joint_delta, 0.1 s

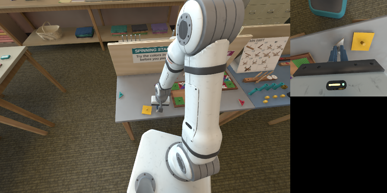R joints -30 29 140 0 11 17, 350 164 43, 0 0 -100, -22 97 0, 9. Torso joints 539. Base. Camera -9 168 736, 52 14 -84, 25 -97 0

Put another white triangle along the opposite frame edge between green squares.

R546464473502564422491 B500500500
